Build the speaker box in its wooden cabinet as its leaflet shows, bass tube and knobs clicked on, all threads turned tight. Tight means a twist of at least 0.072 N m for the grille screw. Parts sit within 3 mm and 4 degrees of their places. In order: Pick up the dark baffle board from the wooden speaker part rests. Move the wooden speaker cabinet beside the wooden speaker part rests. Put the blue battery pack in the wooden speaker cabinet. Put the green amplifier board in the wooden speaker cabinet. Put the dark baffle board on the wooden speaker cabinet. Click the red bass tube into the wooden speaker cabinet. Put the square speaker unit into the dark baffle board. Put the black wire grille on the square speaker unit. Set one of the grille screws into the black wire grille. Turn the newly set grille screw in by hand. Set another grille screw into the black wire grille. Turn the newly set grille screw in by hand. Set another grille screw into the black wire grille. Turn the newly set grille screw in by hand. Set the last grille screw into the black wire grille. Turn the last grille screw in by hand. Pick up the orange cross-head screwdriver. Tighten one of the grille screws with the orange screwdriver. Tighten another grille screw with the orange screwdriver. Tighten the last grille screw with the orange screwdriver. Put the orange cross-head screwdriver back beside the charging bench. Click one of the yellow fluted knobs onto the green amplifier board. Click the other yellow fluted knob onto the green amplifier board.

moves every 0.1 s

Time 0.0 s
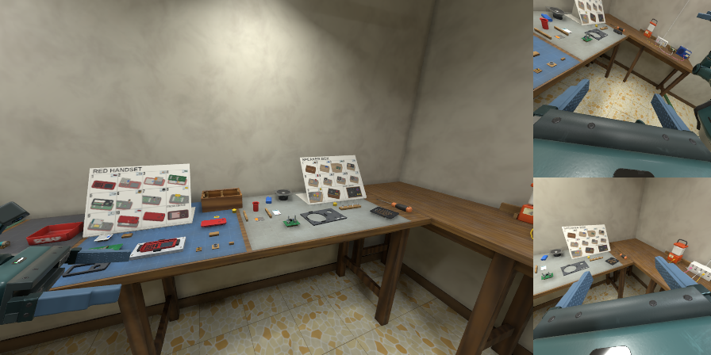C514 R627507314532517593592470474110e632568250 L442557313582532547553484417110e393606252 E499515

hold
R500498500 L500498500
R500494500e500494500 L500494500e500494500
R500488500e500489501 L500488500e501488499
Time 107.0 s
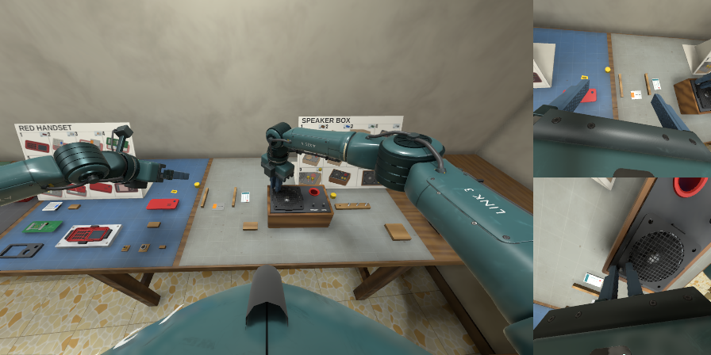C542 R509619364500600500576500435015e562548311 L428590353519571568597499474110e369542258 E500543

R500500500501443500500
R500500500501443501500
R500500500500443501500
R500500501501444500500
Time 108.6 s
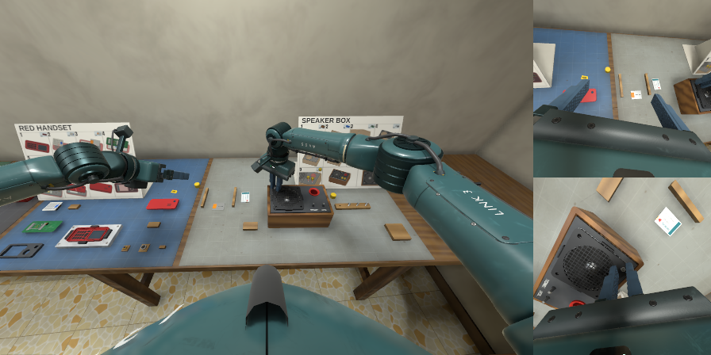C542 R509619364500600500413500549015e562550311 L428590353519571568597499474110e369542258 E500543

R500500500501443500500
R500500500500444500500
R500500500500444500500
R500500500500447501500
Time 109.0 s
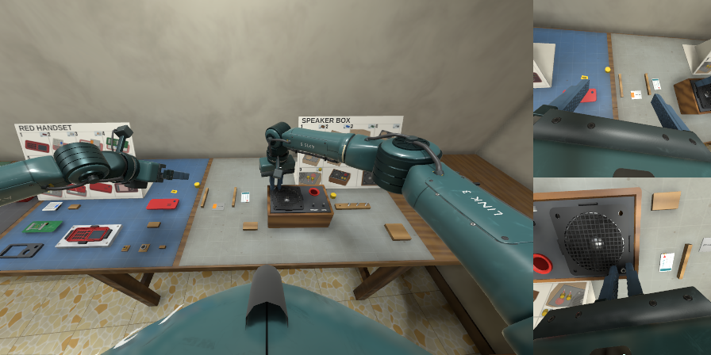C542 R509619364500600500405500468015e562550311 L428590353519571568597499474110e369542258 E500543

R500500500500466501500
R500500500500487500500
hold
hold
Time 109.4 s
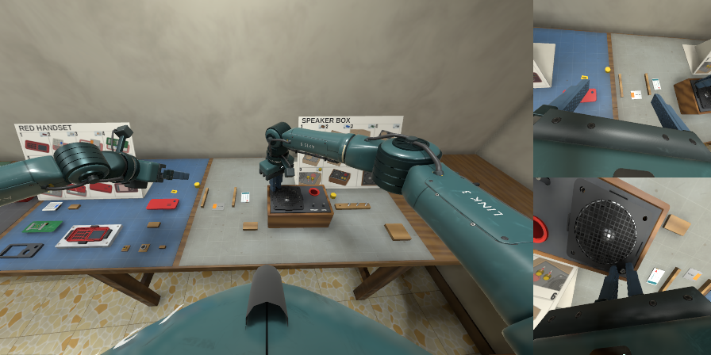C542 R509619364500600500419500441015e562550311 L428590353519571568597499474110e369542258 E500543

R500500500500501500485
hold
hold
hold
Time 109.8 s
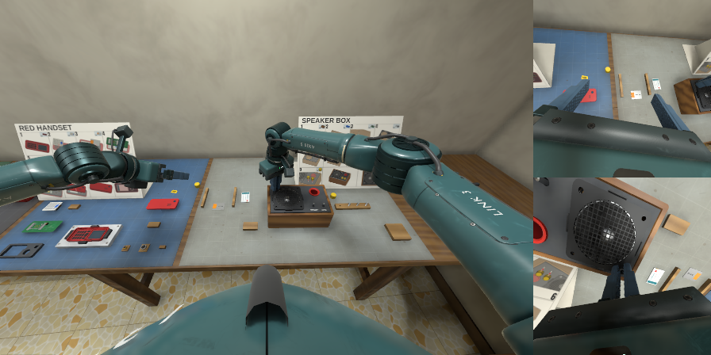C542 R509619364500600500419500442008e562550311 L428590353519571568597499474110e369542258 E500543

R501500501500504500500
R501500501500523500500e501496500
R501500501500544499500
R501500501500555499500
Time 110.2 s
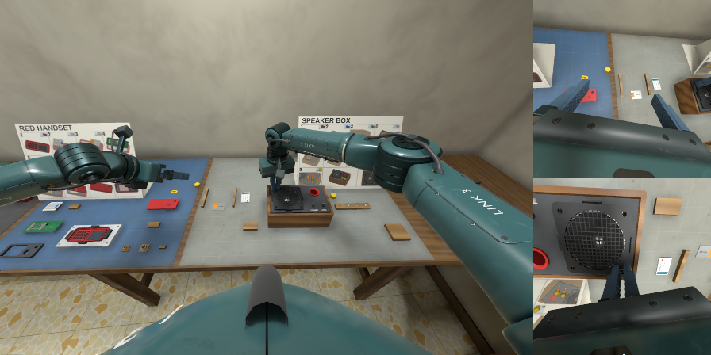C542 R509619364500600500402500480008e562549311 L428590353519571568597499474110e369542258 E500543

R502500501499557499500
R502500501499557499500
R502500501500557499500
R503500501500557499500
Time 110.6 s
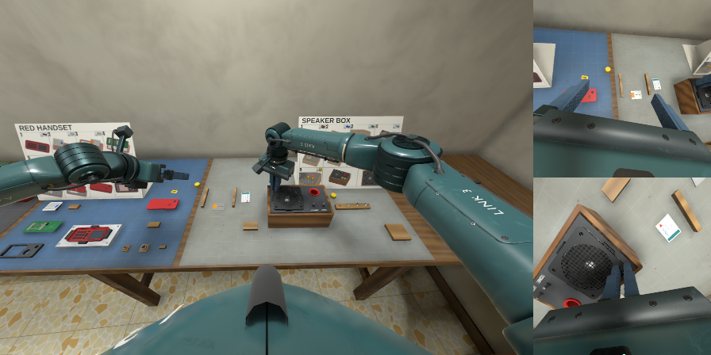C542 R508619364499600500419499559008e562549311 L428590353519571568597499474110e369542258 E500543

R503500501499558499500
R503500501499558498500
R504500500499557498500
R504500500499557499500
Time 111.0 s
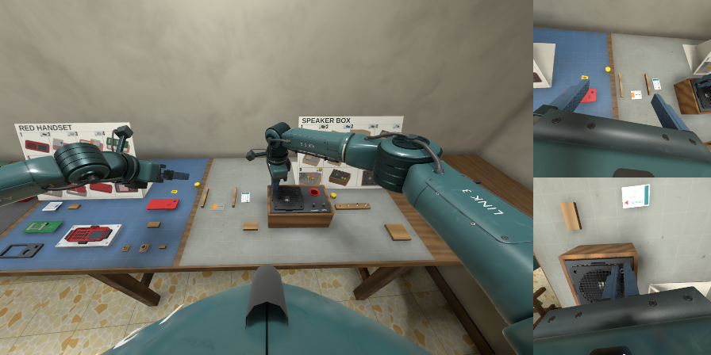C542 R508619364499600500489500599008e562549311 L428590353519571568597499474110e370542258 E500543

R504500499499557499500
R502500499499558499500
R502500499498558499500
R502500498498557499500
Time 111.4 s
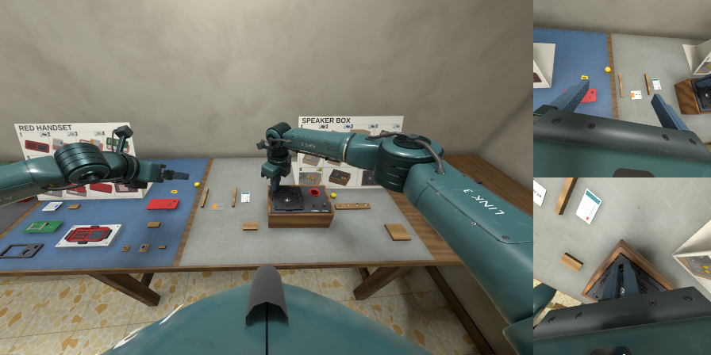C542 R509619364499600501567500575008e562549311 L428590353519571568597499474110e369542258 E500543

R502500498498557499500
R502500498498557499500
R501500498498557499500
R501500498498557499500
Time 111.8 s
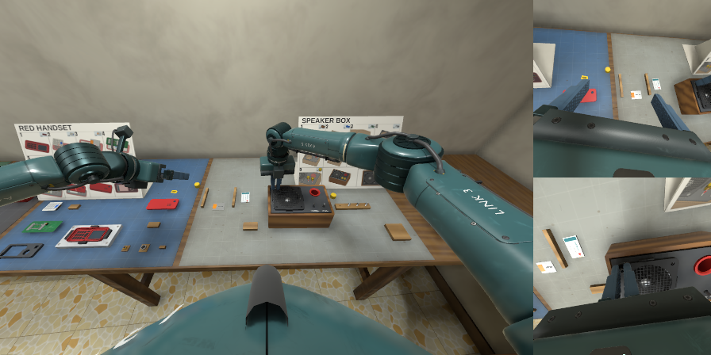C542 R509619364499600501600501501008e562549311 L428590353519571568597499474110e369542258 E500543

R501500497498557499500
R500500497499557499500
R500500498499557499500
R499500498498557500500
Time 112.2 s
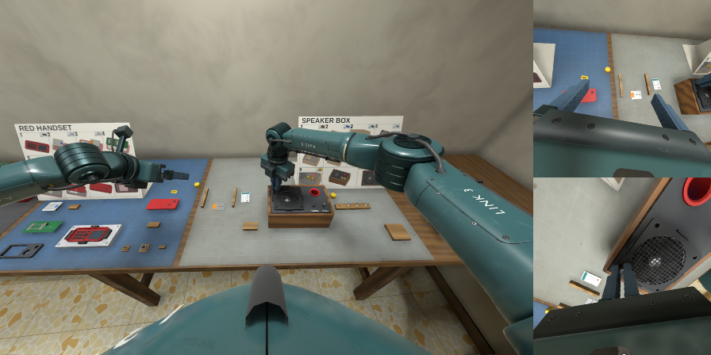C542 R509619364500600501568501426008e562549311 L428590353519571568597499474110e369542258 E500543

R499500498498557500500
R499500498499556500500
R499500499499556499500e498496500
R499500499499557500500
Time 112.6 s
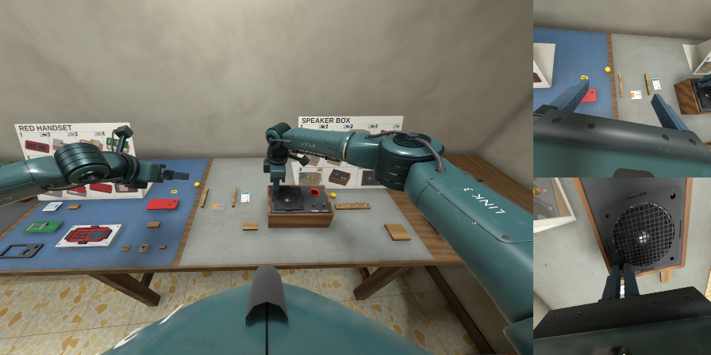C542 R509619364501600500491500400008e562548311 L428590353519571568597499474110e369542258 E500543

R499500499499553500500
R499500500499533500500
R499499500499512500500
hold
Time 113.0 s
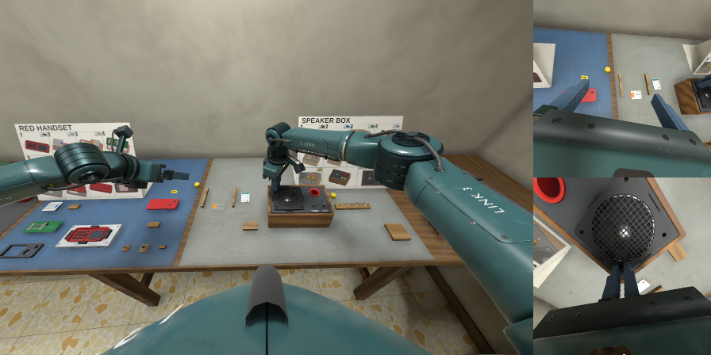C542 R509619364501600500453500412008e561548311 L428590353519571568597499474110e369542258 E500543

hold
R499500500501500501510
R499500500501500501507
hold
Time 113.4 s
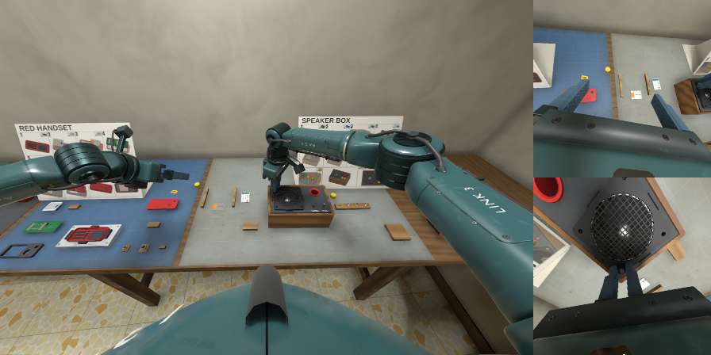C542 R509619364500600500452500412015e562548312 L428590353519571568597499474110e369542258 E500543

R500500501
hold
hold
R500500500500496500500
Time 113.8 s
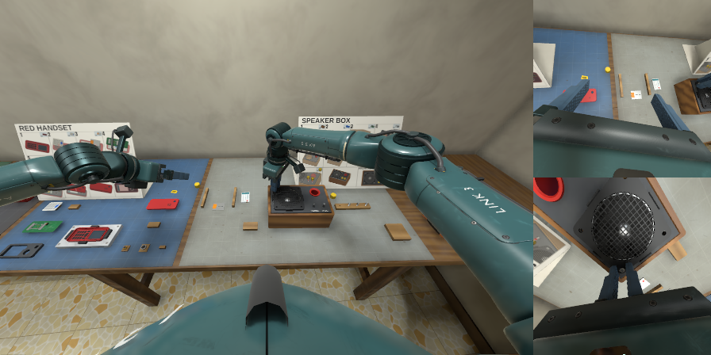C542 R509619364500600500453500412015e562548312 L428590353519571568597499474110e369542258 E500543

R500500500500477500500
R500500500500456500500
R500500500501446500500
R500500500501444500500
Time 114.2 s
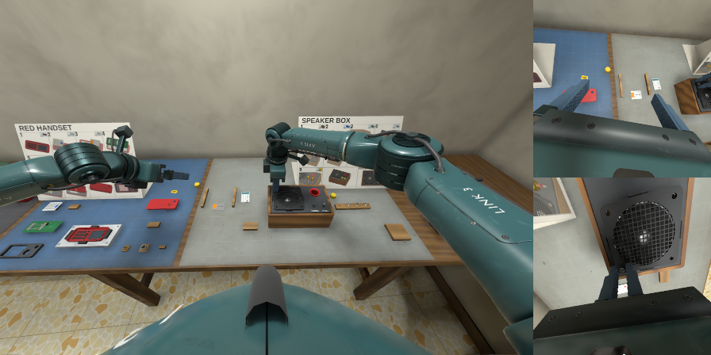C542 R509619364500600500514500401015e561548311 L428590353519571568597499474110e369542258 E500543

R500500500501443500500
R500500500500443501500
R500500500500444501500
R501500500501444500500
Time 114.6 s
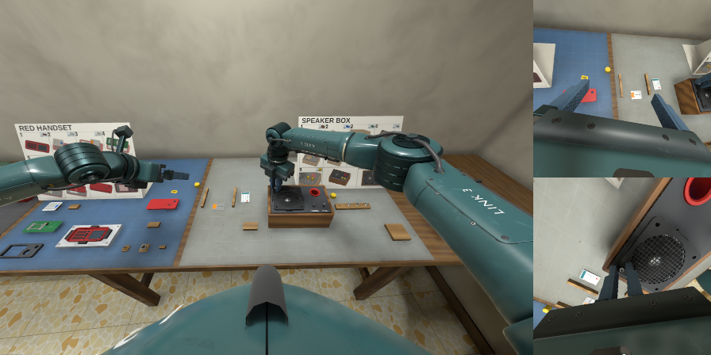C542 R509619364500600500583500444015e561549311 L428590353519571568597499474110e369542258 E500543

R500500500501443500500
R500500500501443501500
R500500500501444501500
R500500500501444501500
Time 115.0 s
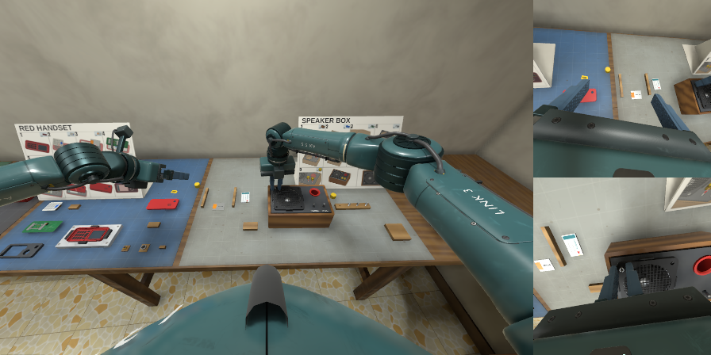C542 R509619364500600500597500523015e562549311 L428590353519571568597499474110e369542258 E500543

R500500500501444500500
R500500500501443500500
R500500500500443501500
R500500500500444501500
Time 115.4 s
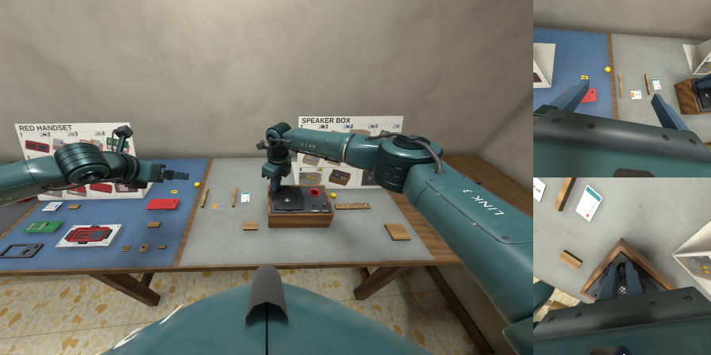C542 R509619364500600500548500588015e562549311 L428590353519571568597499474110e369542258 E500543

R500500500501444501500
R500500500501443500500
R500500500501443500500
R500501500501444501500
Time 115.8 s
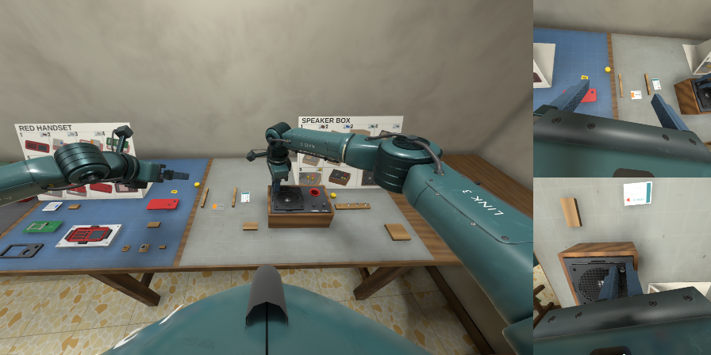C542 R509619364500600500467500594015e562549311 L428590353519571568597499474110e369542258 E500543

R500501500500444501500
R500500500500444500500
R500500500501444500500
R500500500501443501500
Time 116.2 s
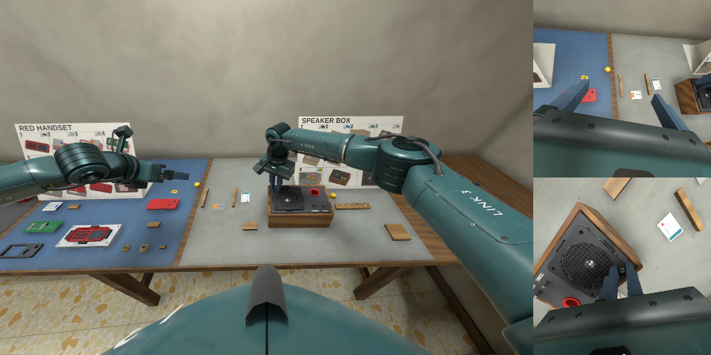C542 R509619364500600500408500540015e562550311 L428590353519571568597499474110e369542258 E500543

R500500500501443501500
R500500500501444500500
R500500500501444500500
R500500500500447500500
